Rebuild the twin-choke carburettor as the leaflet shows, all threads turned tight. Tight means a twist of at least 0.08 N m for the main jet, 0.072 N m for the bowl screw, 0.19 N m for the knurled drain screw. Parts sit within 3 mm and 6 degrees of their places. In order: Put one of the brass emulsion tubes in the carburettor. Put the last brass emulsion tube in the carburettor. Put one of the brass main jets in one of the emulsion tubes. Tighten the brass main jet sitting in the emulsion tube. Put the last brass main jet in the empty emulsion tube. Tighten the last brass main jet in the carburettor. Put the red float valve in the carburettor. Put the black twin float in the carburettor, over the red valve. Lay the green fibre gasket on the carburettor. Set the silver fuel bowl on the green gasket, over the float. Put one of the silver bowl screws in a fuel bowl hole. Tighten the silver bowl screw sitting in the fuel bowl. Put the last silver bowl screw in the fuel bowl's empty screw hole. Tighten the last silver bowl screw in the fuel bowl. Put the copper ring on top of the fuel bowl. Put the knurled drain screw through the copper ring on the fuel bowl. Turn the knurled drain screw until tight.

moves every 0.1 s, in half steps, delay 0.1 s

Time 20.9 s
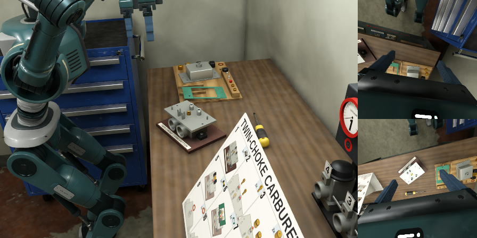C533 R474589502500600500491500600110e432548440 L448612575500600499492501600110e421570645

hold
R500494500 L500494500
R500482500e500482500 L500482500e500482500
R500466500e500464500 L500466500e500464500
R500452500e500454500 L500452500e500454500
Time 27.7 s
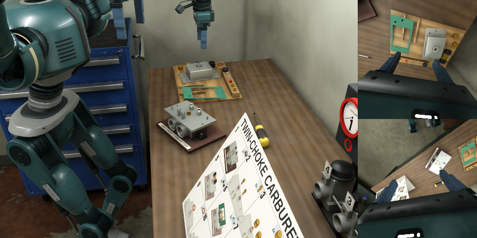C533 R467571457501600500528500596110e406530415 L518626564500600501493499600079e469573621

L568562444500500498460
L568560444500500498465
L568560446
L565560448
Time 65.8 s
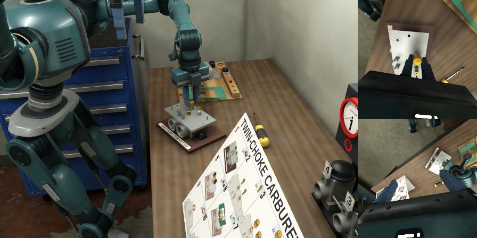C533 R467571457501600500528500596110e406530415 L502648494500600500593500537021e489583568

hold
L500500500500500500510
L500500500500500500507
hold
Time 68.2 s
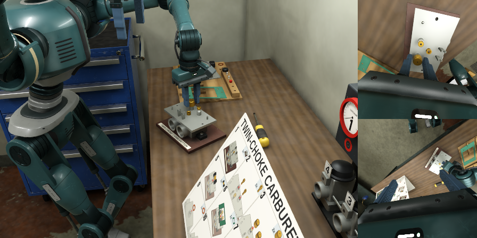C533 R467571457501600500528500596110e406531415 L502648494500600500418500442028e488576566

L500500500500390498500e496482496
L500500500498388498500
L500498500498388498500
L500498500500388500500
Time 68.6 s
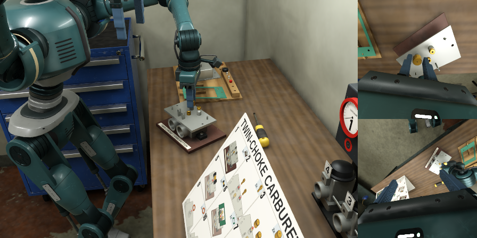C533 R467571457501600500528500596110e406531415 L501648494500600500486500401028e488574565

L500500500500388500500
L500500500500390498500
L500500500500390498500
L500500500500412498500
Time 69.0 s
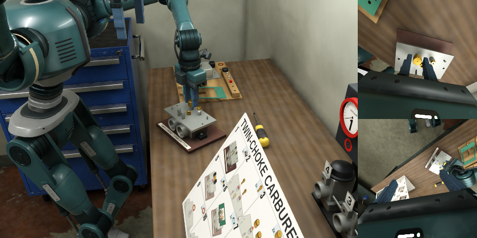C533 R467571457501600500528500596110e406531415 L501648494500600500563500423028e487571565

L500500500500458500500
hold
hold
L500500500500500500494
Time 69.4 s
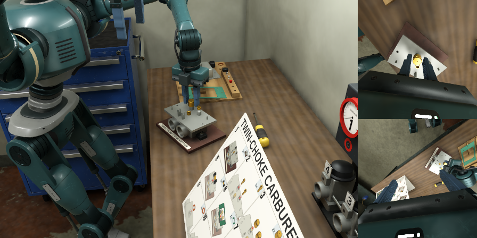C533 R467571457501600500528500596110e406531415 L501648494500600500583500444028e487570564

hold
L500500500500500500494
L500500500500500500494
hold
L500500500500500500494
L500500500500526500500
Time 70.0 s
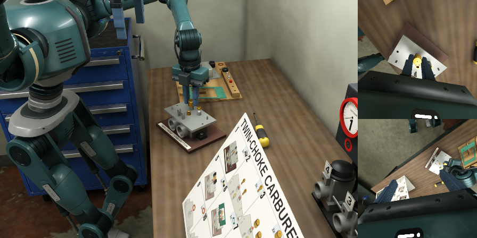C533 R467571457501600500528500596110e406531415 L501648494500600500583500444021e487570564

L500500500500568500500
L500500500500598502500e502506502
L500500500500608502500
L500500500500612502500
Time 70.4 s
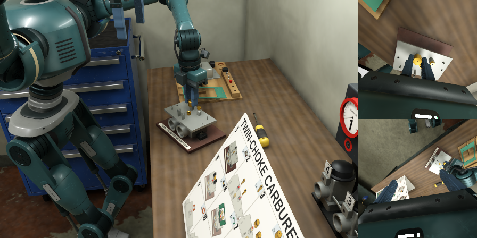C533 R467571457500600500528500596110e406531415 L501648494500600500553500415021e487571565

L500500500502612502500
L500500500502612502500
L500500500500612500500
L500500500500612500500
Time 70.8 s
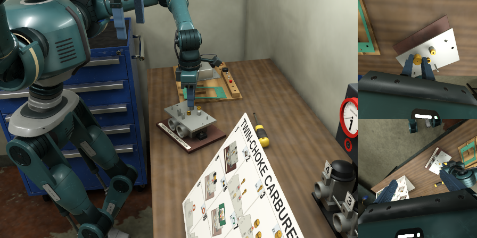C533 R467571457501600500528500596110e406531415 L501648494499600500474500403021e488574566

L500500500500610502500
L500500500500610502500
L500500500500610502500e500502502
L500500500500612502500
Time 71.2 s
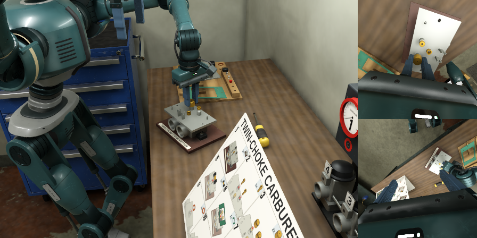C533 R467571457501600500528500596110e406531415 L501648494500600500412500453021e489577567

L500500500502612502500
L500500500502610502500
L500500500500612502500
L500500500500610502500
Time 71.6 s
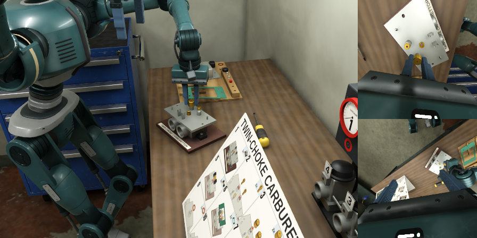C533 R467571457501600500528500596110e406531415 L501648494500600500405500533021e489578567

L500500500500610502500
L500500500500612502500
L500500500502612502500e500500500
L500500500502614502500
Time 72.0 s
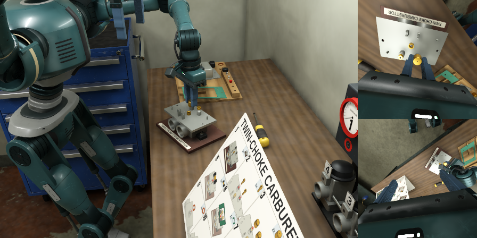C533 R467571457501600500528500596110e406531415 L502648494500600499458501591021e489580568

L500500500502612502500
L500500500502612502500
L500500500502612502500
L500500500500610502500
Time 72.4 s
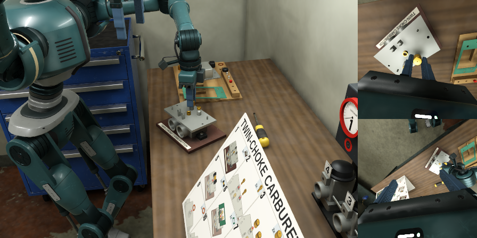C533 R467571457500600500528500596110e406530415 L502648494500600500539500592021e489581567

L500500500500612502500
L500500500500588500500
L500500500500542500500
L500500500500512500500
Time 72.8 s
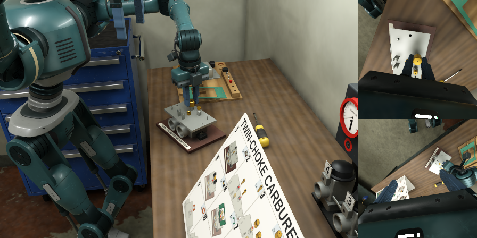C533 R467571457501600500528500596110e406530415 L502648494500600500591500541021e489583568

hold
hold
L500500500500500500510
L500500500500500500508
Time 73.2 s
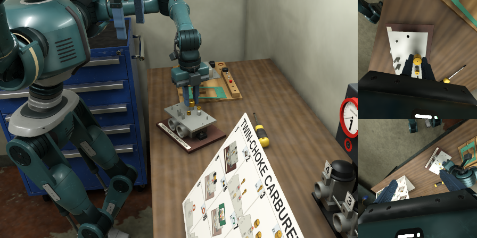C533 R467571457501600500528500596110e406530415 L502648494500600500593500536021e489583568

hold
hold
L500500500500476500500e500494496
L500500500500432500500
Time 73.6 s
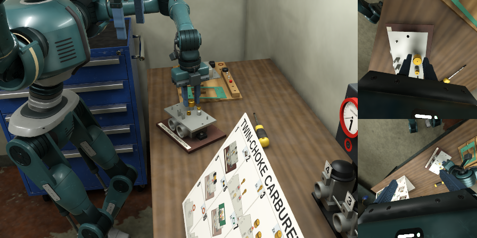C533 R467571457501600500528500596110e406530415 L502648494500600500593500537029e489583568

L500500500500400498500
L500502500500392498500
L500500500500390498500e498488500
L500500500500388498500
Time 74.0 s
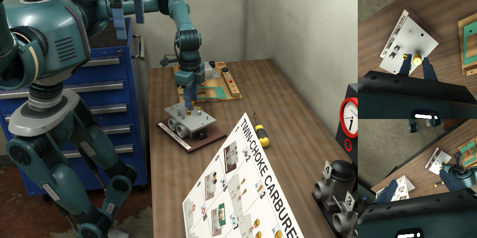C533 R467571457500600500528500596110e406530415 L501648494500600500546500589029e489582567

L500498500498390498500
L500498500498390498500
L500500500500388500500
L500500500500388500500
